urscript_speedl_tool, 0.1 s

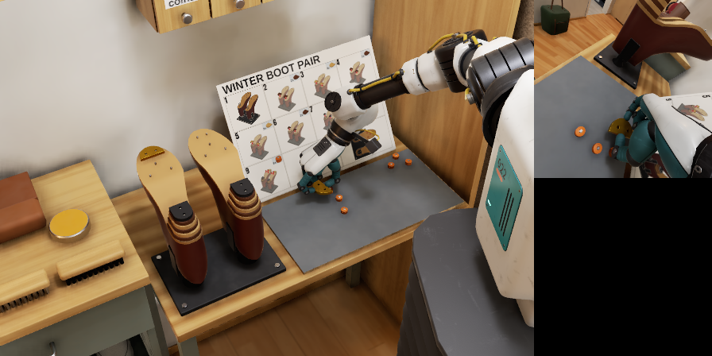R 75 1131 1171, 0 100 0, -91 0 -42, 16, tips 17 25 107, 17 68 108, 7 45 63, -10 43 56, -22 42 51. Base. Camera 1912, -3 68 73, 100 4 0

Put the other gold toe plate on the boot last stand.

speedl(in_tool([-0.056, 0.146, -0.054, -0.03, 0.00, 0.61]), a=5)
rq_move(253)
set_thumb([0.001, 0.020, -0.010])
set_index([0.000, 0.000, 0.000])
set_middle([0.000, 0.000, 0.000])
set_ring([0.000, 0.000, 0.000])
set_little([0.000, 0.000, 0.000])
set_base([0.000, 0.000, 0.00])
